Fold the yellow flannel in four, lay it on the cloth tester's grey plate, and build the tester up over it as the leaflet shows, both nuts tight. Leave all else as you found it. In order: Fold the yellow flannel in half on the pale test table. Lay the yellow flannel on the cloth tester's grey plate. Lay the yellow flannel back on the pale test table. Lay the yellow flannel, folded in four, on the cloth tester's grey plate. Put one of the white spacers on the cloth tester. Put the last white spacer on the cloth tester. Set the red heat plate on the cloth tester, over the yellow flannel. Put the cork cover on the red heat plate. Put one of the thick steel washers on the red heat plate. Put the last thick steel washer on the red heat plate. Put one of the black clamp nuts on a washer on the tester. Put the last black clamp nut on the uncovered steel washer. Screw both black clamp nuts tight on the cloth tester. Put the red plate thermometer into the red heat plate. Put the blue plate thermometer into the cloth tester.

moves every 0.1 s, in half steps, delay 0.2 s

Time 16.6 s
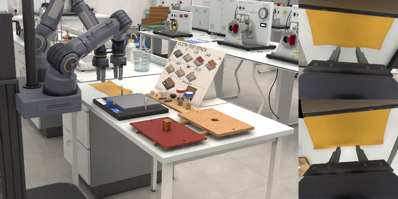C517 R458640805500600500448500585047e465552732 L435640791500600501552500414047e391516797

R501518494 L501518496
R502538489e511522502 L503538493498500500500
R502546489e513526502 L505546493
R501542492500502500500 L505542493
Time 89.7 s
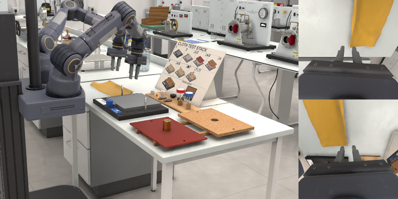C517 R480634781488599493585514551023e470542716 L451634831488599493415486449023e385548835

R498498498500498500524 L497498494500498500524
R496500503502492498500 L494498487502492498500
R496500509502484498500 L490498477504484497500
R492498514504474497500 L484498468504474497500e487486494
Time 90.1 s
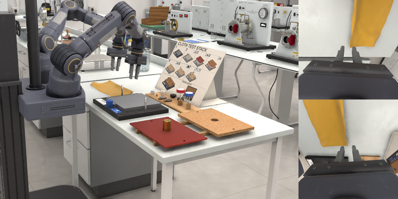C517 R480634781488599493585514552023e470542716 L451634830488599492416486448023e384548835

R491498518506466497500 L480498459504466497500e484482493
R488498521506462497500 L477498455506462497500
R490498522506462497500 L479498455506462497500
R490500522506462497500 L479498455506462497500
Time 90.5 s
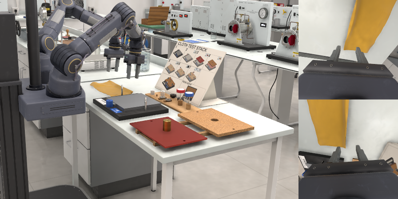C517 R479634785492599493572510568047e469543718 L447634823492599493428489431047e381544833

R490500520505462495500 L479498455506462497500
R488498521506462497500 L477498455506462497500
R490498520506462497500 L478498457505462495500
R490498520506462497500 L480500457503462495500
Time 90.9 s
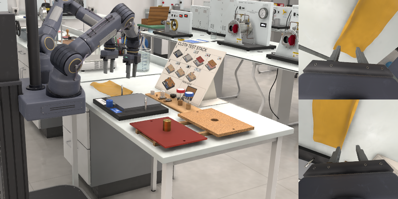C517 R476634790496600495550506586047e468545721 L443634814496600496450494413047e378537829

R488498521506462497500 L480498457504462497500
R485500519506462497500 L482500459504462499500
R483504515504462497500 L486504460504462499500e508488486
R478508512502464500500 L491506465502462498500
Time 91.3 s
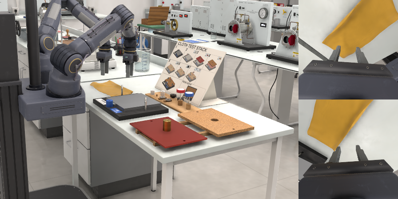C517 R474634795499600498523502597047e468546723 L438634805499600499477499403047e377530824

R474510511502462500500 L494508469500462500500
R471510509502462500500 L498510470500462500500
R471510507500462500500 L498510470500462500500
R471510507500462500500 L498510470500460500500
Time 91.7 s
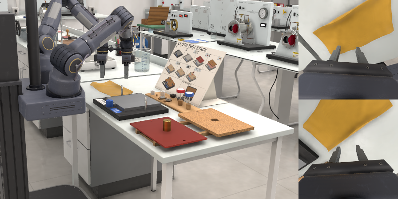C517 R469636799500600500495500600047e467548725 L437636798500600500505500400047e379528820

R473510507500462500500 L499510472500462500500
R473510507500462500500 L501510471500462500500
R472510505500464500500 L499510472500464500500
R476508504500472500500 L498508476500470500500
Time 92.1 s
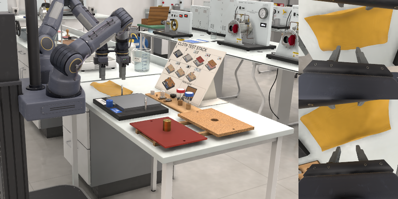C517 R463638801500600500467501594047e466550728 L437638793500600500533500406047e383527818

R484504503500480500500 L499504484500480500500
R492502501 L501502492500490500500
L499500496
R500498498502500500500
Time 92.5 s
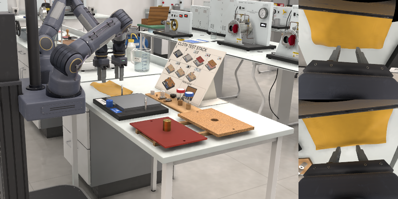C517 R459640802500600499449501586047e466552730 L436640789500600500551500414047e387526815

hold
R499498496500500500500
R499502496 L500502498
R497518494 L501518496e516514509
